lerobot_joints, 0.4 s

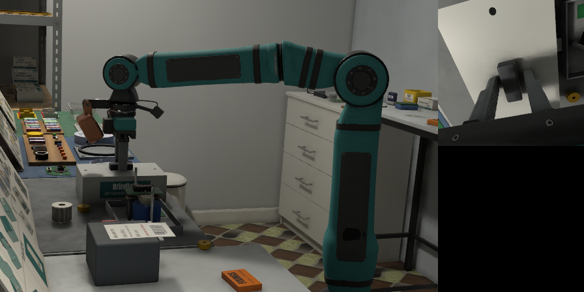R joints 20 -4 102 0 82 -26, 584 -187 82, 0 0 -100, -11 99 0, 36. Base. Camera 708 1407 465, -22 -95 -20, -98 21 6
{"j1.pos": 19.7, "j2.pos": -4.0, "j3.pos": 101.5, "j4.pos": 0.0, "j5.pos": 82.4, "j6.pos": -26.0, "grip.pos": 33, "forward.pos": 0.0, "left.pos": 0.0, "turn_left.pos": 0.0}

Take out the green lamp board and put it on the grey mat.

{"j1.pos": 19.3, "j2.pos": -4.3, "j3.pos": 99.1, "j4.pos": 0.0, "j5.pos": 85.2, "j6.pos": -27.3, "grip.pos": 33, "forward.pos": 0.0, "left.pos": 0.1, "turn_left.pos": 0.0}
